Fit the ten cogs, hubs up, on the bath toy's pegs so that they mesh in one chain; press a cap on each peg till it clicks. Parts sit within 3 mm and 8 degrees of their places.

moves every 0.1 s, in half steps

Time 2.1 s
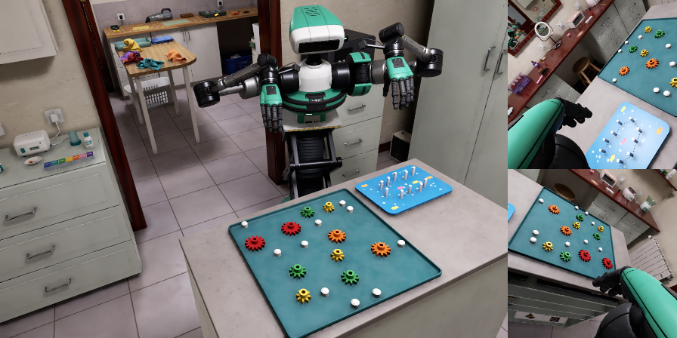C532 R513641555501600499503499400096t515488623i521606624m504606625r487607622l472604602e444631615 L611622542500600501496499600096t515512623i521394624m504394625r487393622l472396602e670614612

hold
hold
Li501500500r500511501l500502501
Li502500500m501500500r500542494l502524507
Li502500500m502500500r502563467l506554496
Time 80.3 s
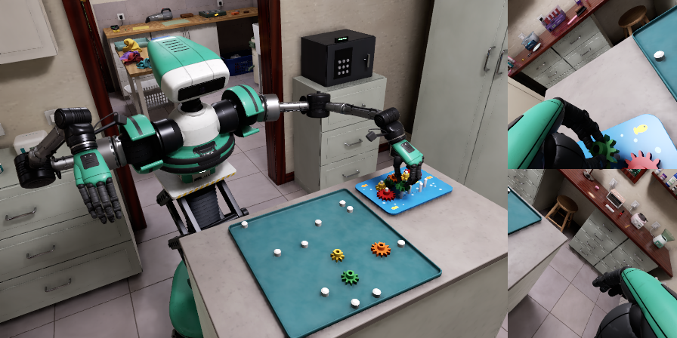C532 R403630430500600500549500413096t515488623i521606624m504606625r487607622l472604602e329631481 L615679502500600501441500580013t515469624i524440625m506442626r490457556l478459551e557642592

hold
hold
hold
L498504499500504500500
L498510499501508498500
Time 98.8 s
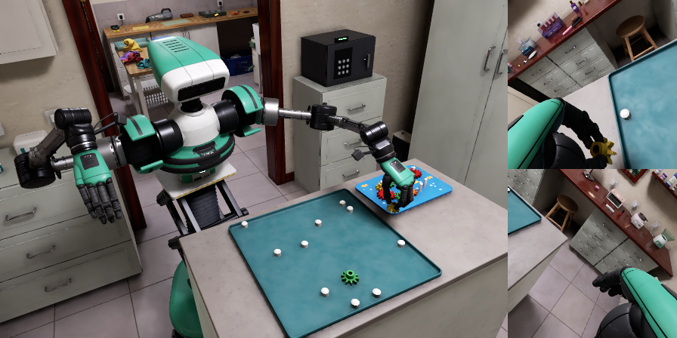C532 R403630430500600500549500413096t515488623i521606624m504606625r487607622l472604602e329631481 L598676471499600500435500576013t516470624i523441625m506441625r490457557l478458551e558645568

L601498589501470498500
L598500594501470498500
L593500597500472500500
L588500597500472500500
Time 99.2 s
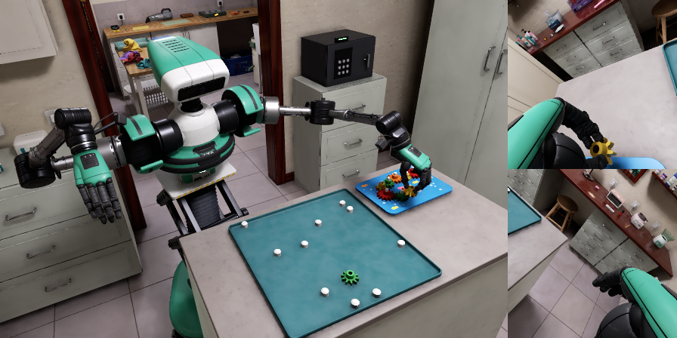C532 R403630430500600500549500413096t515488623i521606624m504606625r487607622l472604602e329631481 L616675488500600500422500563013t516470624i523441625m506441625r490457556l478458551e558644578

L580502591500474500500
L568504580500476500500e499490529
L553510564501482498500e499492522
L540512550501486498500e498496516
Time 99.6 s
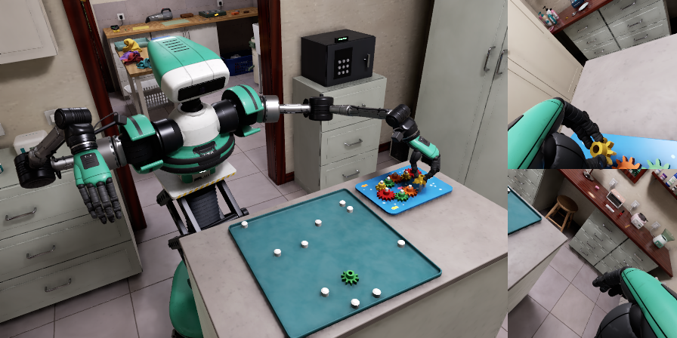C532 R403629430500600500549500413096t515488623i521606624m504606625r487607622l472604602e329631481 L632677506500600500412500548013t516470624i523441625m506441625r490457556l478458551e558642584

L526516533500490500500
L514514518
hold
L500502500501500498500
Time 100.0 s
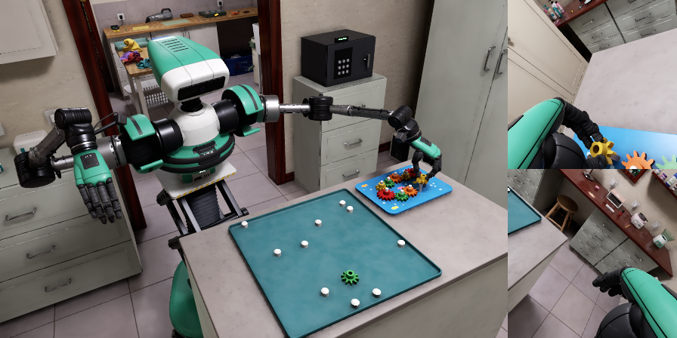C532 R403630430500600500549500413096t515488623i521606624m504606625r487607622l472604602e329631481 L634679510500600500411500545013t516470624i523441625m506441625r490457556l478458551e558643585

hold
hold
L499504502
L497510500501502498500
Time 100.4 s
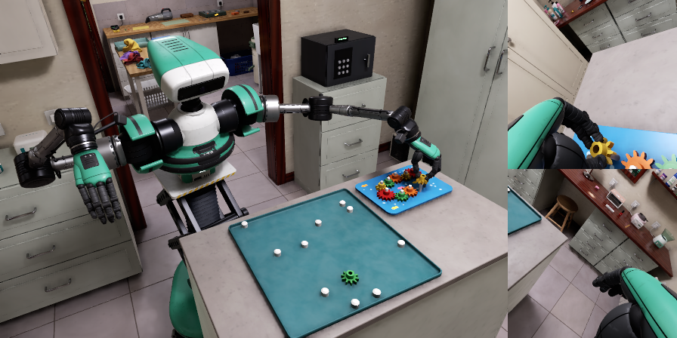C532 R403630430500600500549500413096t515488623i521606624m504606625r487607622l472604602e329631481 L634680510500600500411500545013t516470624i523441625m506441625r490457556l478458551e558643585

L497516500
L498516499
L500518500
L500520500
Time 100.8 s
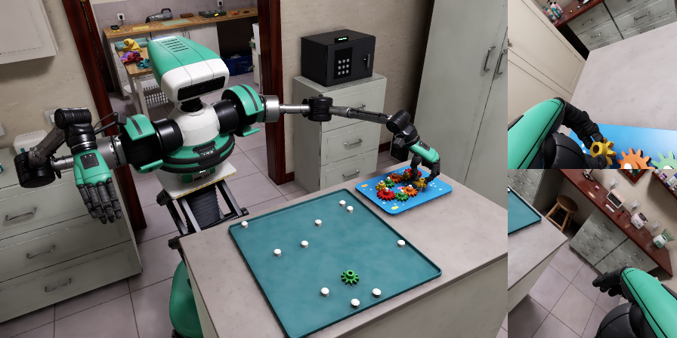C532 R403630430500600500549500413096t515488623i521606624m504606625r487607622l472604602e329631481 L634683510501600501411500545013t516470624i523441625m506441625r490457556l478458551e558644586

L500514500
hold
hold
L500510500
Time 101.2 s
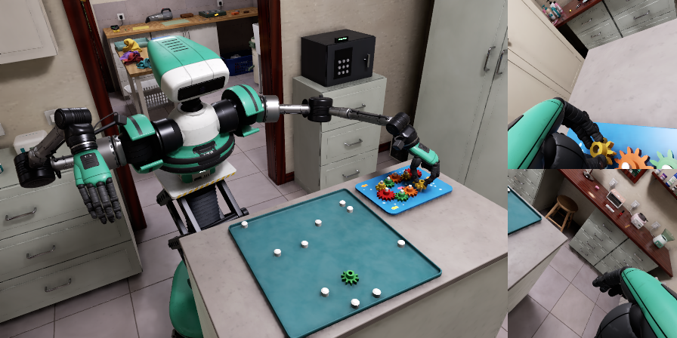C532 R403630430500600500549500413096t515488623i521606624m504606625r487607622l472604602e329631481 L634685510501600501411501545013t515470624i523441625m506441625r490457556l478458551e558644586

L500522500
L500524500t500491498i500504499
L500516500
L500510500
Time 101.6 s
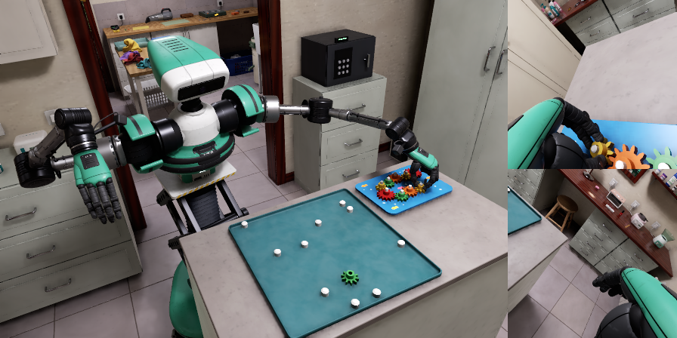C532 R403630430500600500549500413096t515488623i521606624m504606625r487607622l472604602e329631481 L634689510501600501411500545013t515470624i524442625m506441625r490457556l478458551e558645586

L500508500
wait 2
L500500500t500493498i499503499m500504498
Lt500498500i500501500m500501500
L500496500t500501500i500499500m500499500
L500490500t500501500i500499500m500499500
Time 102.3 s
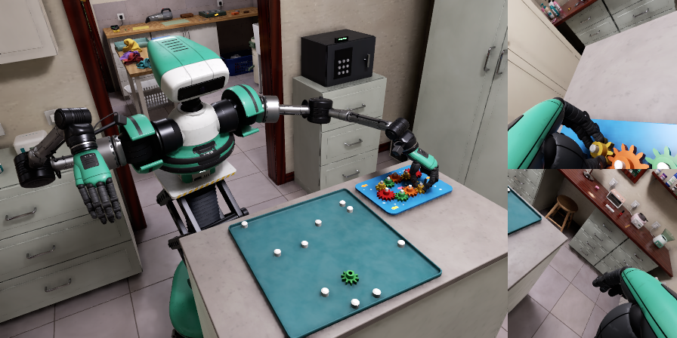C532 R403630430500600500549500413096t515488623i521606624m504606625r487607622l472604602e329631481 L634690510501600501411500545014t515470625i524441626m506441625r490457556l478458551e558646586

L500476500t500502500i500498500m500498500
L498462499t500502500i500497500m500497500
L486450488500502500500t500505500i500493500m500493500r500501501l500501501
L470448469500506500500t500508500i500488500m500489500r500500503
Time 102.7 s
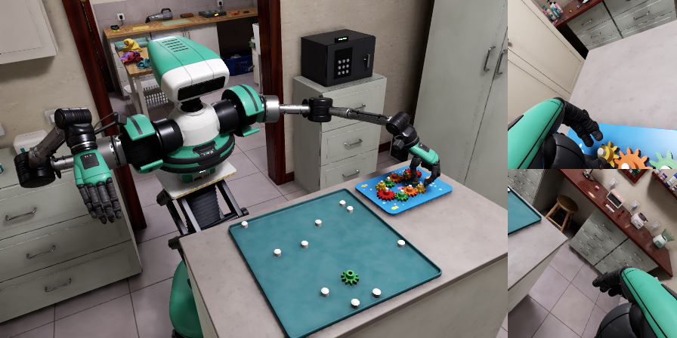C532 R403630430500600500549500413096t515488623i521606624m504606625r487607622l472604602e329631481 L633683509501600500411500546022t514474625i524437626m506437625r490457556l478459551e558644586

L450454443500508500500t501505500r500502506l501502505
L432466423500512500500r500501503l501501504
L419480411500514500500r500503504l501502504e504500463
L414492407502514501500r500502503l501501503e502500460
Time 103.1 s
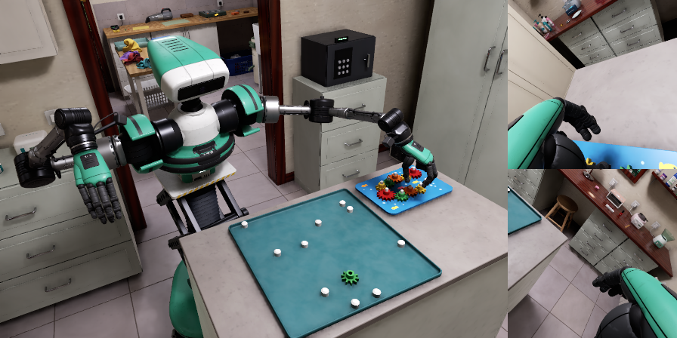C532 R403630430500600500549500413096t515488623i521606624m504606625r487607622l472604602e329631481 L620676494501600500415501553036t515479625i524427626m506428626r490459562l479461556e558644580

L415498406502514501500r500501503e500502451
L415498406500514500500r500500502
L413498404499514502500l500500501
L415498406499514502500r500499501
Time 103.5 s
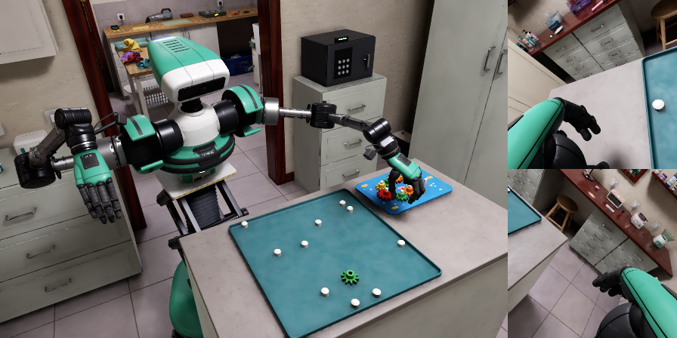C532 R403630430500600500549500413096t515488623i521606624m504606625r487607622l472604602e329631481 L602675474501600501421500561036t515479625i524427626m506428626r490461565l479462558e558645569

L415500406500514500500r500499501l500499501
L415500406500514500500
L412500406500514500500e479496426
L412500406500514500500e474492425
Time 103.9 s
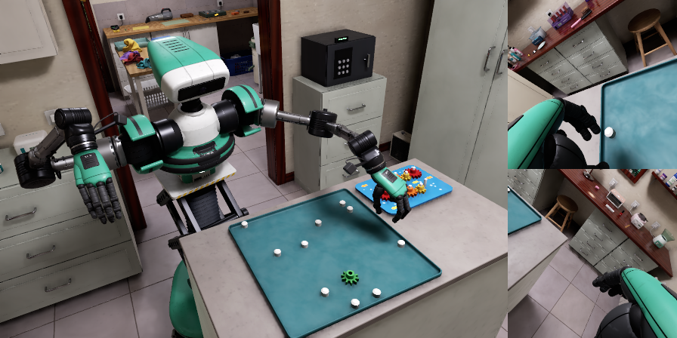C532 R403630430500600500549500413096t515488623i521606624m504606625r487607622l472604602e329631481 L584676454500600501427500569036t515479625i524427626m506428626r490460566l479461559e554645554

L415498406497514500500
L415500406499514502500
L417500407500514500500
L419506411498514499500
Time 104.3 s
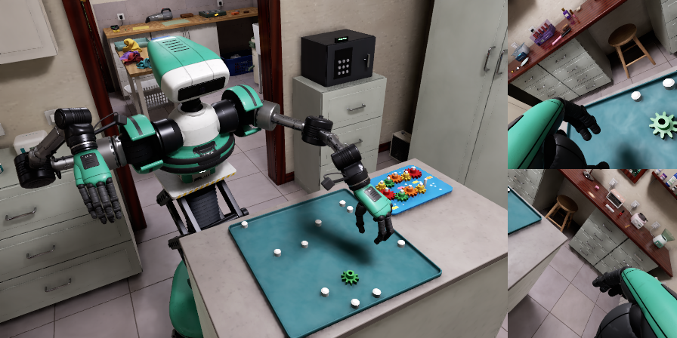C532 R403630430500600500549500413096t515488623i521606624m504606625r487607622l472604602e329631481 L566676434500600501435499576036t515479625i524427626m506428626r490460566l479461559e546644536

L428520422498512499500
L442532437498510499500
L460540457
L475542473497504500500
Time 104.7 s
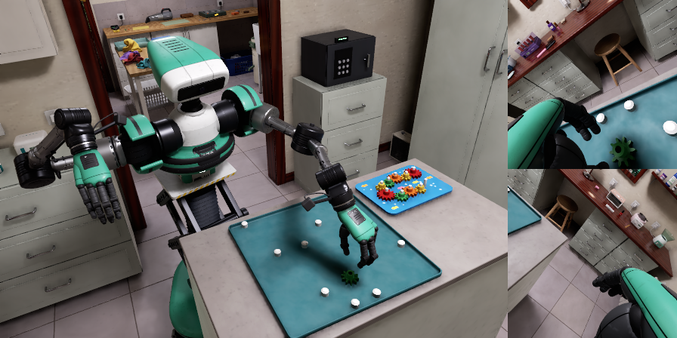C532 R403630430500600500549500413096t515488623i521606624m504606625r487607622l472604602e329631481 L553682421500600501440500580036t515479625i524427626m506428626r490460566l479461559e536645525

L489534487e492508494
L498524496e498504499
L500508500
hold
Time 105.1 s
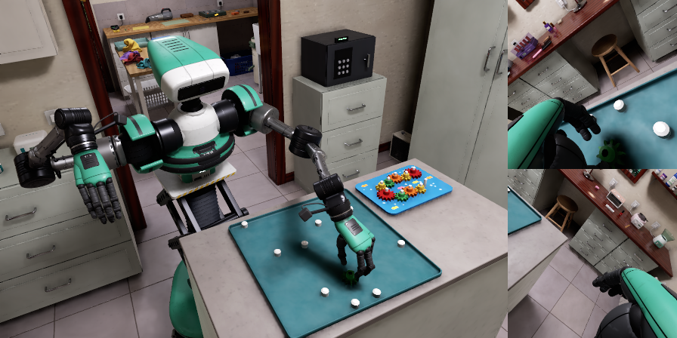C532 R403630430500600500549500413096t515488623i521606624m504606625r487607622l472604602e329631481 L552687419500600500441500581036t515479625i524427626m506428626r490460566l479461559e535647524

L500500500
hold
hold
L500498500
L500506500t500494500i499506500m500505500
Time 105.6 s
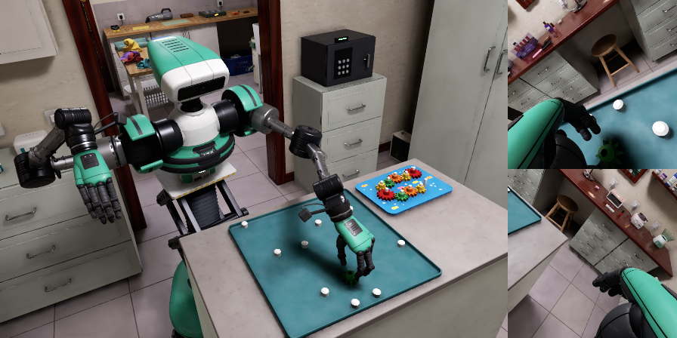C532 R403630430500600500549500413096t515488623i521606624m504606625r487607622l472604602e329631481 L552687419500600500441500581036t515479625i524427626m506428626r490460566l479461559e535647524

L499524502
L499532502t500495500i500506500m500506500
L500524503t500495500i500506500m500506500
L499512502t500495500i500506500m500506500
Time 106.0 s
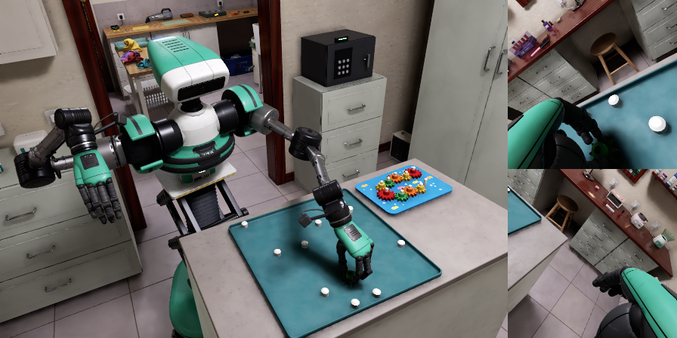C532 R403630430500600500549500413096t515488623i521606624m504606625r487607622l472604602e329631481 L552692419500600500441500581022t515472625i524435626m506435626r490460566l479461559e535649525

Lt500495500i500506500m500506500
L500498500t499495500i500506500m500506500
L500498500t499500500i500501500m500506500
Lt500495499i499503499m500502499
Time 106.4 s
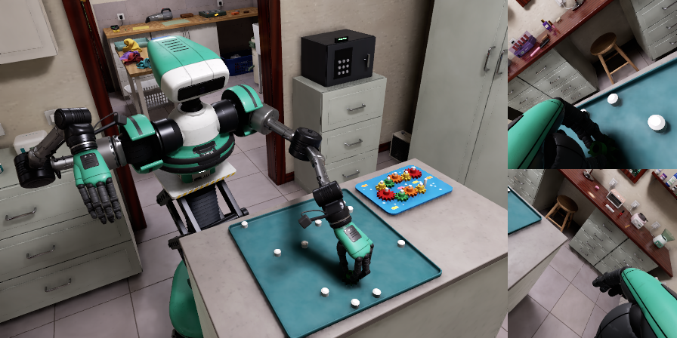C532 R403630430500600500549500413096t515488623i521606624m504606625r487607622l472604602e329631481 L552693419500600500441500581014t515469625i524440626m506440626r490460566l479461559e535649525

Lt501490497i499504498m500502498r500500498l500500498
Lt501491497i500503499m500501498r500500497
Ll501500497
Lt501494498m500503498r500500497
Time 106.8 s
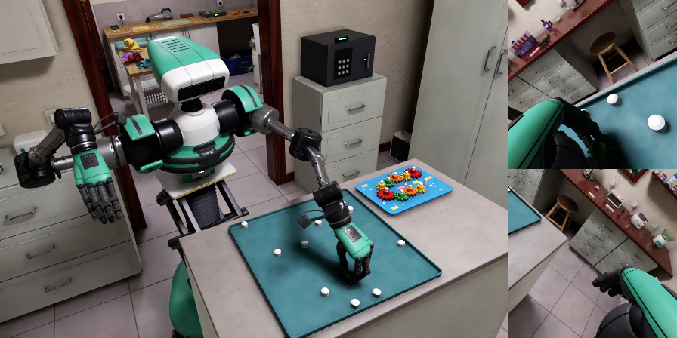C532 R403630430500600500549500413096t515488623i521606624m504606625r487607622l472604602e329631481 L552693419500600500441500581013t515468624i524440626m506440626r490460563l479461557e535649525

L500496500i499504498m500504498r500500497l500500498
L500490500l500500498
L502478501i499504499r499499497l500499498
L505464506t500493498m500503499
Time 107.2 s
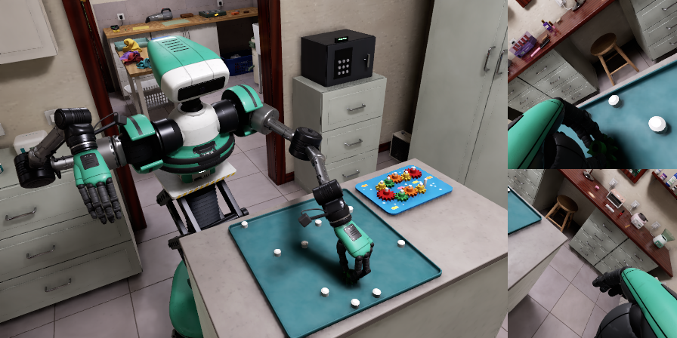C532 R403630430500600500549500413096t515488623i521606624m504606625r487607622l472604602e329631481 L552691419500600499441500581013t516468624i524440625m506440625r490459560l479460554e535649525

L516448519502498501500l500499498
L532438538502496501500r500499498
L552440559500492500500l500499499
L571454577500490500500t501492498i499505498m500504498r500499499e554488565
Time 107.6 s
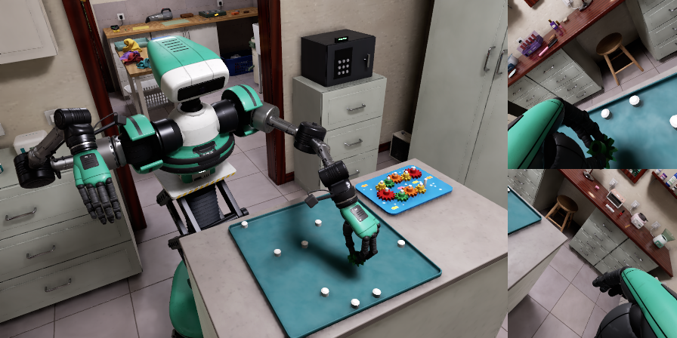C532 R403630430500600500549500413096t515488623i521606624m504606625r487607622l472604602e329631481 L558679426500600500439500579013t515468624i524440626m506440625r490458558l478459552e541645530

L581472589500488500500r500499499l500499499e556492576
L587488596502488501500t501491498
L586498597502488501500m500504499r500499499
L587500596502486501500
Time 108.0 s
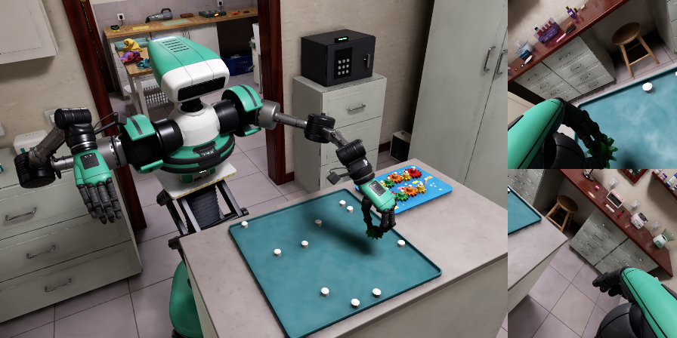C532 R403630430500600500549500413096t515488623i521606624m504606625r487607622l472604602e329631481 L575675445500600500432500573013t515468624i524440625m506440625r490457557l478458551e552645547

L587500596500486500500
L587500596502488501500
L587500596502488501500e518492574
L585500594500488500500e515490572
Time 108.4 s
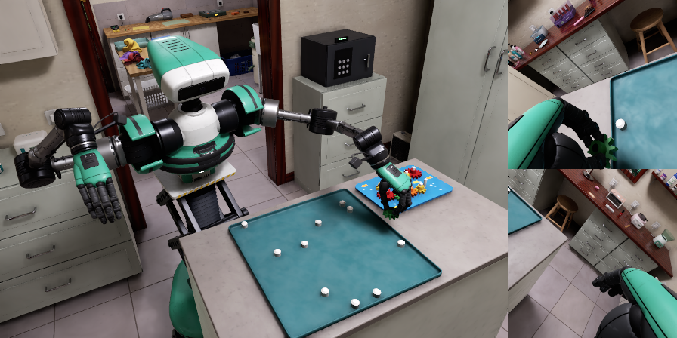C532 R403630430500600500549500413096t515488623i521606624m504606625r487607622l472604602e329631481 L594676465500600500426500567013t515468624i524440625m506440625r490457556l478458551e557645563

L585498594500486500500e510494566
L585500594502486501500e505492562
L588500594500488500500
L587500596501488498500
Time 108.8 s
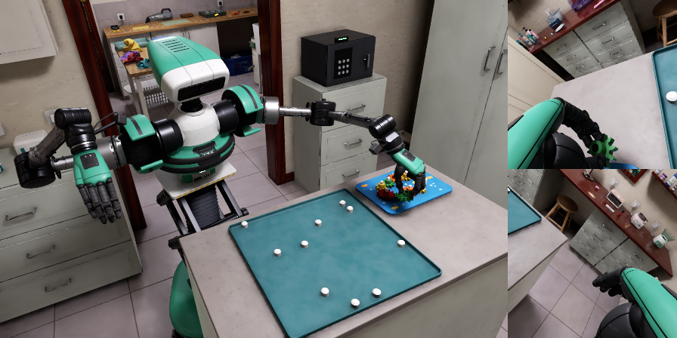C532 R403630430500600500549500413096t515488623i521606624m504606625r487607622l472604602e329631481 L612675485500600500420500559013t515468624i524440625m506440625r490457556l478458551e558644576

L585500594500488500500
L583498593500486500500
L578502587500488500500
L569504576501490498500
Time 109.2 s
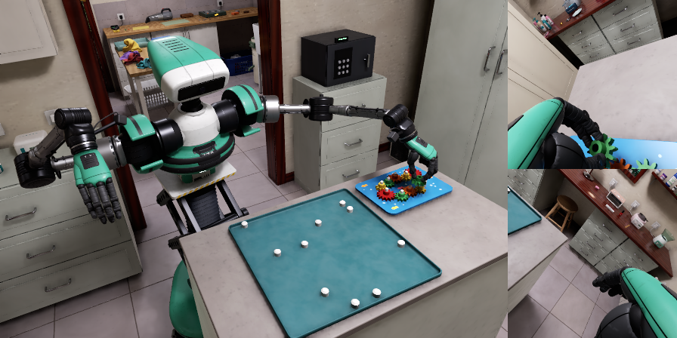C532 R403630430500600500549500413096t515488623i521606624m504606625r487607622l472604602e329631481 L629676504500600500415500552013t515468624i524440625m506440625r490457556l478458551e558643584

L557508562501490498500
L544512548500492500500
L532514535
L519514521501498498500
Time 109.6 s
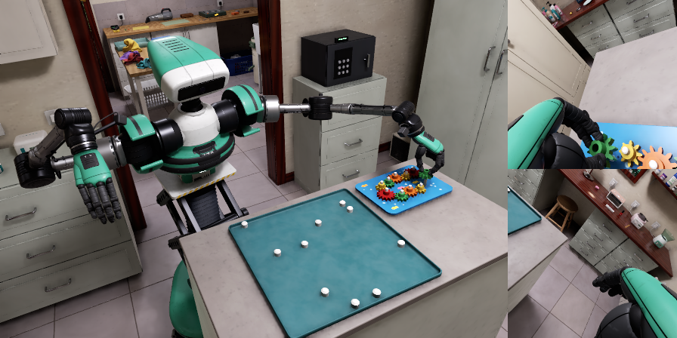C532 R403630430500600500549500413096t515488623i521606624m504606625r487607622l472604602e329631481 L639678515499600500412500548013t515468624i524440625m506440625r490457556l478458551e558643586

L507510510501498498500
hold
L500500500
hold
hold
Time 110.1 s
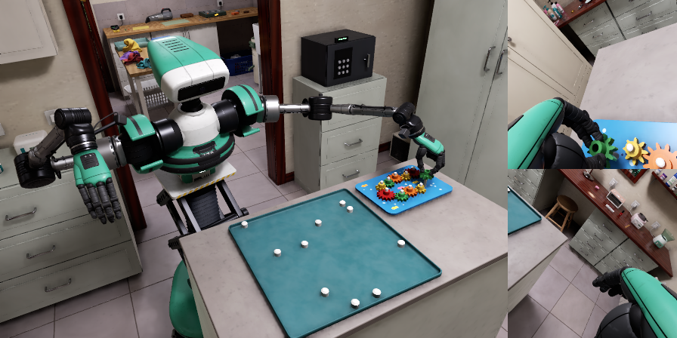C532 R403630430500600500549500413096t515488623i521606624m504606625r487607622l472604602e329631481 L640679516500600500412500547013t515468624i524440625m506440625r490457556l478458551e558643586

L500504500
L501510498
L501514498t502491498r500500499
L500516500
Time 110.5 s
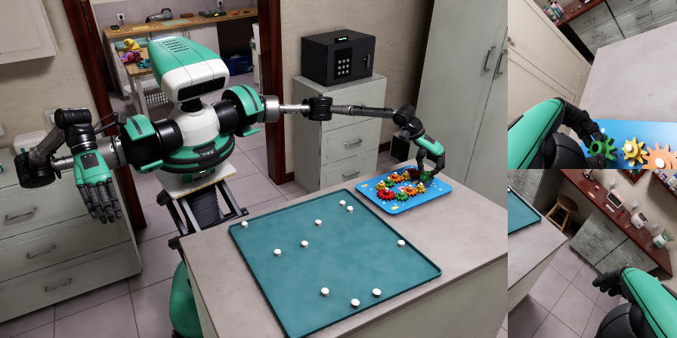C532 R403630430500600500549500413096t515488623i521606624m504606625r487607622l472604602e329631481 L640681516500600500412500547013t516468624i524440625m506440625r490457556l478458551e558644586

L499520502
L499520502
L500512500
L500504500
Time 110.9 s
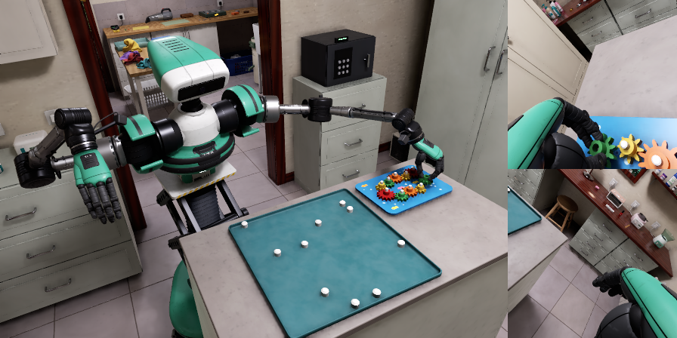C532 R403630430500600500549500413096t515488623i521606624m504606625r487607622l472604602e329631481 L640685516500600500412500547013t516468625i524440625m506440625r490457556l478458551e558645586

hold
L500500500
L500502500
L500510500500506500500
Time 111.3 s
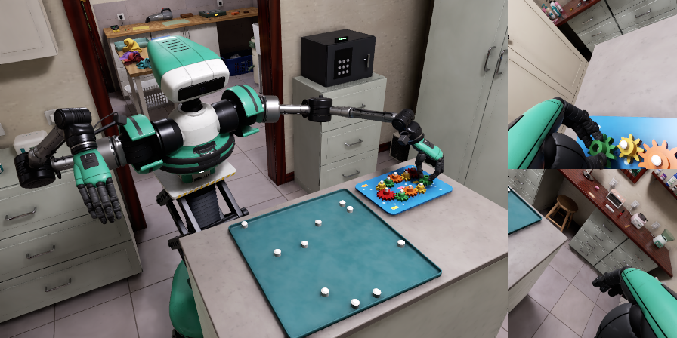C532 R403630430500600500549500413096t515488623i521606624m504606625r487607622l472604602e329631481 L640685516500600500412500547013t516468625i524440625m506441625r490457556l478458551e558645586

L500520500500510500500
L500522500
L500516500
L499510502
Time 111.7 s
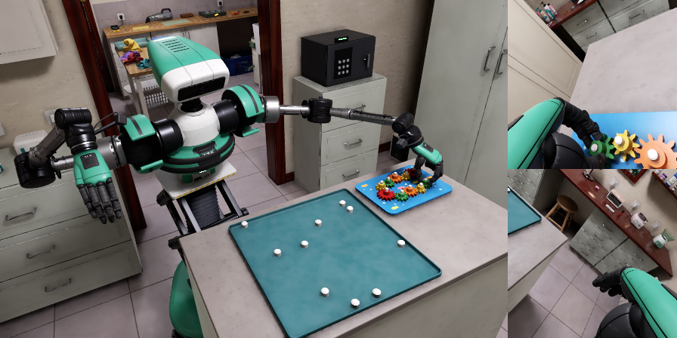C532 R403630430500600500549500413096t515488623i521606624m504606625r487607622l472604602e329631481 L640689516500600500414500551013t516468625i524440625m506441625r490457556l478458551e558646587

L500508500
L500504500
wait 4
Lt500495499i499502500m500502499
Lt500501500i500501500m500501500
Li500499500m500499500
L500500500t500502500i500498500m500498500
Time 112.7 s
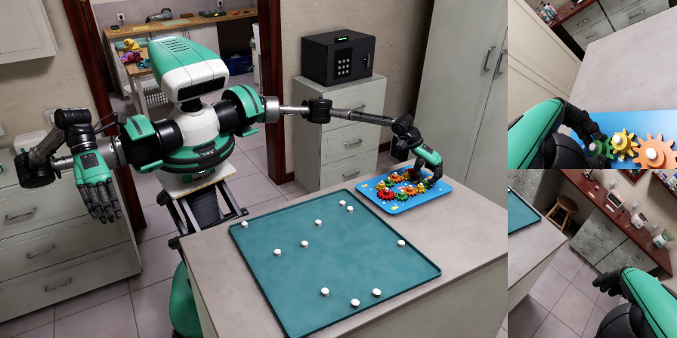C532 R403630430500600500549500413096t515488623i521606624m504606625r487607622l472604602e329631481 L640690516500600500414500551015t516470625i524439626m506440625r490457556l478458551e558646587

Lt500502500i500497500m500497500
Lt500502500i500497500m500497500
L500498500t500507500i500492500m500491500r500501504l501502502
Lt499508500i500491500m500490500l500501502
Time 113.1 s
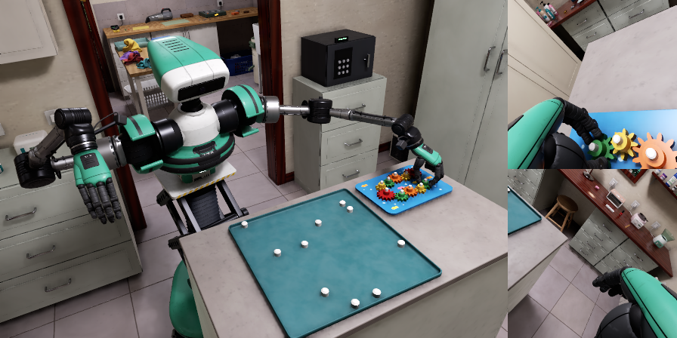C532 R403630430500600500549500413096t515488623i521606624m504606625r487607622l472604602e329631481 L640690516500600500414500551027t516475625i524433626m506433625r490458558l478459552e558646587

Lr500503504l500502505
Lm500497500r500501505
Lr500501505
Lr500500504l501500502
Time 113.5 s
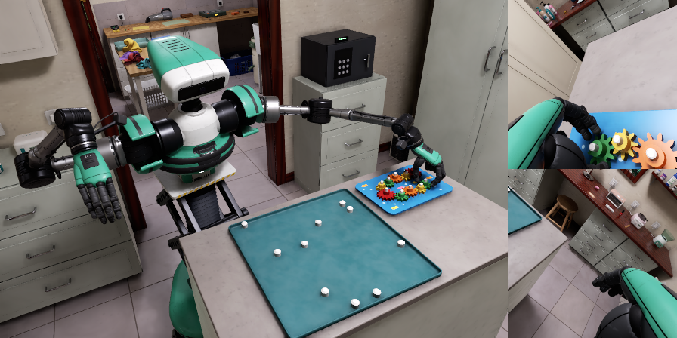C532 R403630430500600500549500413096t515488623i521606624m504606625r487607622l472604602e329631481 L640690516500600500414500551036t515479625i524428626m506428625r490460564l478461557e558646587

L500498500
L500494500l501500502
L500484500r500500501l500500502
L499468502e503482502
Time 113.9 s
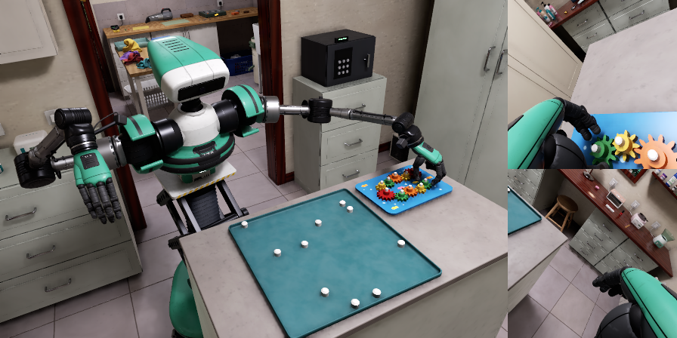C532 R403630430500600500549500413096t515488623i521606624m504606625r487607622l472604602e329631481 L640688516500600500414500551037t515479625i524428626m506428625r490460566l479461559e558646586

L493456493500504500500e504480498
L483448476500510500500
L467450447500518500500
L449458423500526500500
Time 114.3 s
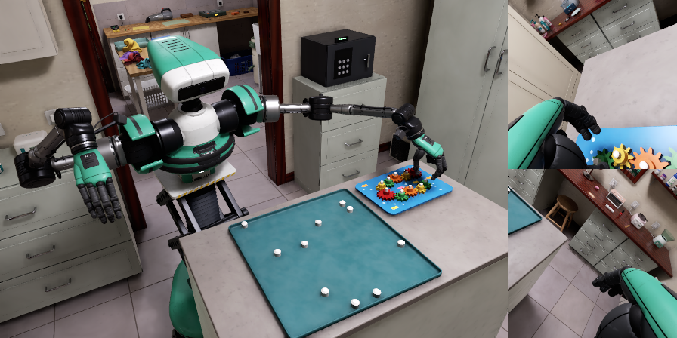C532 R403629430500600500549500413096t515488623i521606624m504606625r487607622l472604602e329631481 L635678509500600500419500558037t515479625i524428626m506428625r490460566l479461560e558643585

L437472402500534500500
L432486395500536500500
L430496394502536501500
L431498393500538500500
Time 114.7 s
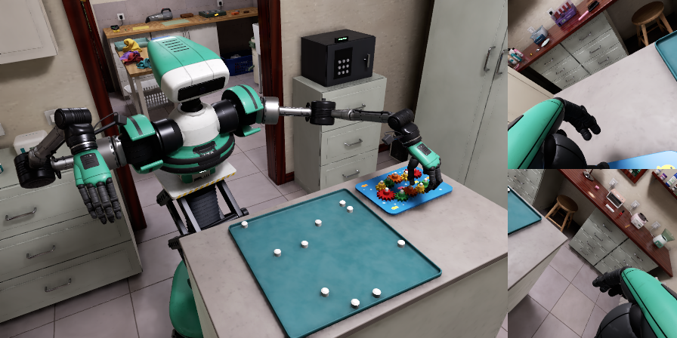C532 R403630430500600500549500413096t515488623i521606624m504606625r487607622l472604602e329631481 L621675487500600501437499577037t515479625i524428626m506428625r490460566l479461560e558644575

L431500393500538500500
L431500393500536500500
L432502395499536502500e485494424
L432504395497536500500e481494423
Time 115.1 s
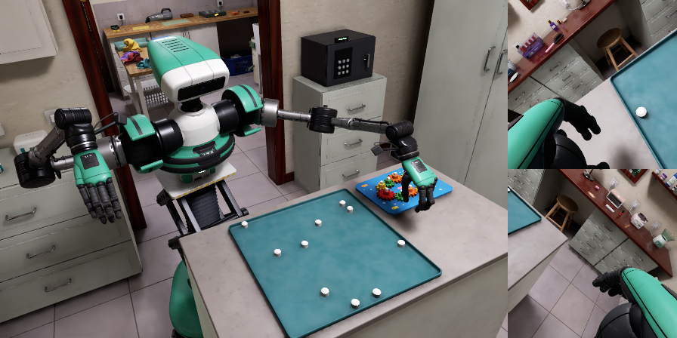C532 R403630430500600500549500413096t515488623i521606624m504606625r487607622l472604602e329631481 L607676465499600501460499592037t515479625i524428626m506428625r490460566l479461560e556644559

L438516405498534499500e475498424
L447536419500528500500e474506430
L464548440500520500500
L477554464500512500500
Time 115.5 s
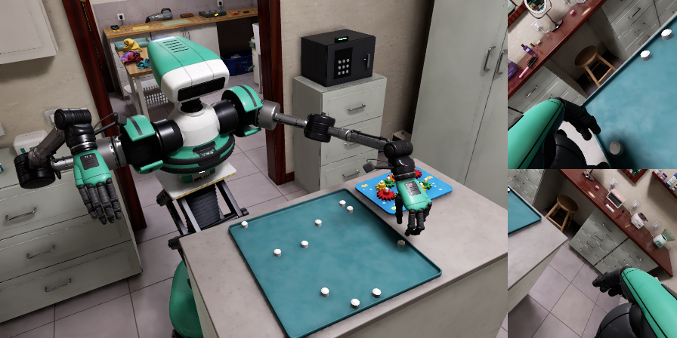C532 R403630430500600500549500413096t515488623i521606624m504606625r487607622l472604602e329631481 L597684449500600501477499597037t515479625i524428626m506428625r490460566l479461560e551644545

L488544482498506499500
L495532494
L498516499498502499500
L500506500
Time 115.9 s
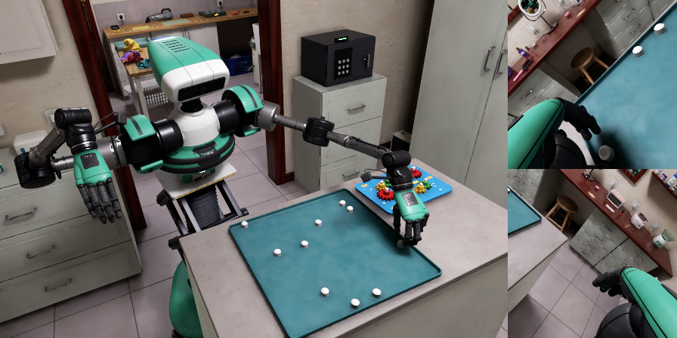C532 R403630430500600500549500413096t515488623i521606624m504606625r487607622l472604602e329631481 L596689448500600500480500598037t515479625i524428626m506428625r490460566l479461560e549647543

hold
L500500500
hold
L500508500t500494500i499506500m500505500
L502524501
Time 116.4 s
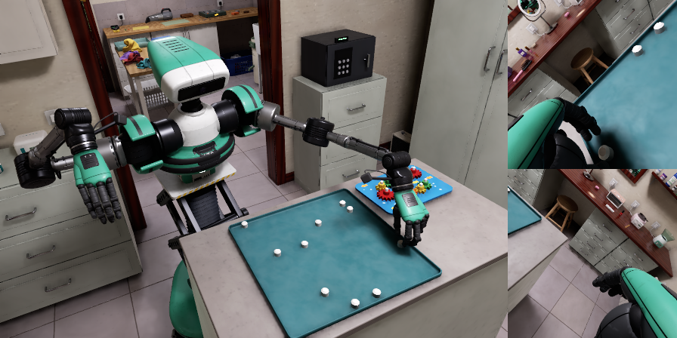C532 R403630430500600500549500413096t515488623i521606624m504606625r487607622l472604602e329631481 L596690448500600500480500598034t515478625i524429626m506429625r490460566l479461560e549648543

L500530503t500494500i500506500m500505500
L502522501t500494500i500506500m500505500
L500510500t500495500i500506500m500505500
Lt500495500i500506500m500506500
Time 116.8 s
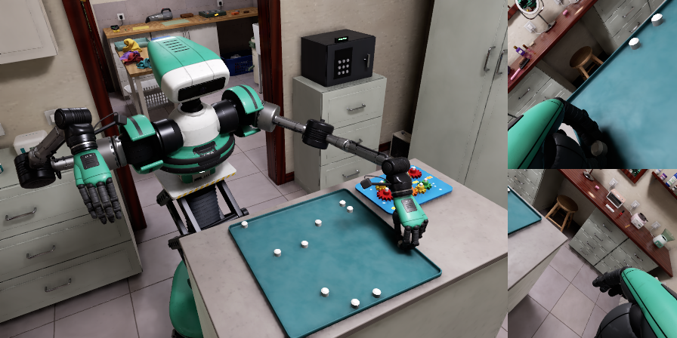C532 R403630430500600500549500413096t515488623i521606624m504606625r487607622l472604602e329631481 L596695448500600500480500598017t515470625i524438626m506437626r490460566l479461560e549650543

Lt500494500i500506500m500506500
Lt500499499i500501499m500506499
Lt500496499i500504499m500501499
Lt501491497i499505498m500502498r500500499l500500499
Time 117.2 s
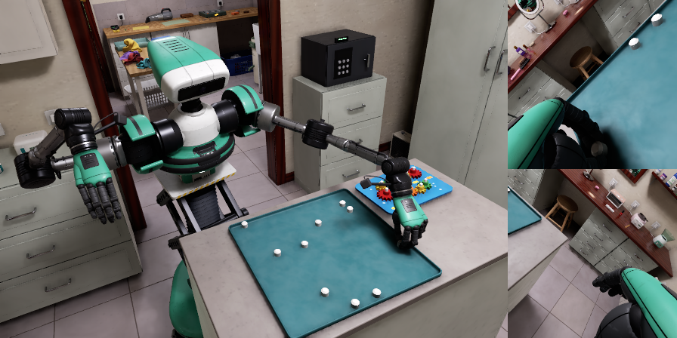C532 R403630430500600500549500413096t515488623i521606624m504606625r487607622l472604602e329631481 L596695448500600500480500598014t515469625i524440626m506440625r490460566l479461560e549650543

Lt501490498m500502499r500500497l501500497
hold
Li499505499r500500497l501500497
L500496500m500504499r500500497
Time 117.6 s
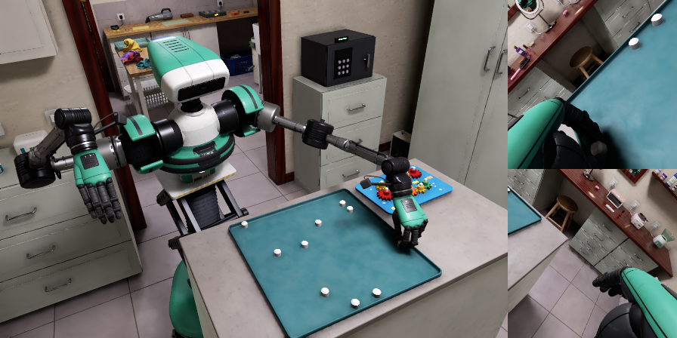C532 R403630430500600500549500413096t515488623i521606624m504606625r487607622l472604602e329631481 L596695448500600500480500598013t515468625i524440626m507439626r490460562l479461556e549650543

L500492500r500500497l500500498
L500478503i499506498r500500497l500499498
L503462507500498500500m499504498r500499498
L509442521500494500500t501491497l500499498
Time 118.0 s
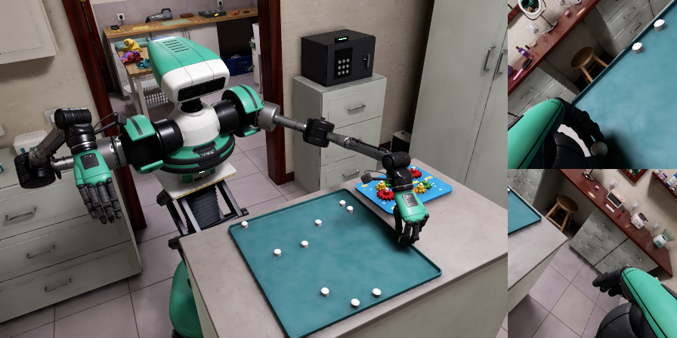C532 R403630430500600500549500413096t515488623i521606624m504606625r487607622l472604602e329631481 L596689449500600500479500598013t515468625i524441626m506440625r490460559l479460554e550648544

L519428543500490500500r499499499
L531430571500484500500
L542444596499476502500t502491498m500503499r500499499e534484587
L552466613500472503500
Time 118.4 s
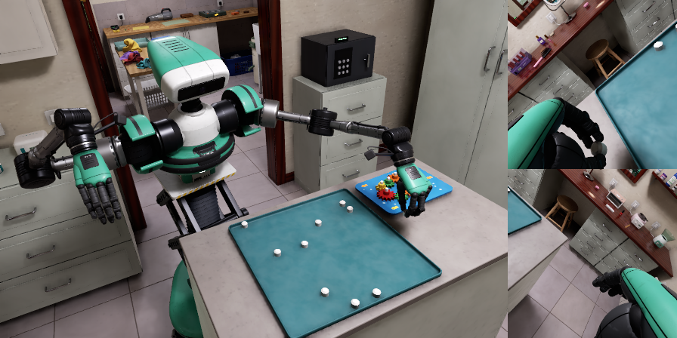C532 R403630430500600500549500413096t515488623i521606624m504606625r487607622l472604602e329631481 L602677461501600500468501595013t515468625i524441626m506440625r490459558l479459553e555645557

L555484620502470501500
L554498621502470501500
L554500621500470500500
L551502615499472502500
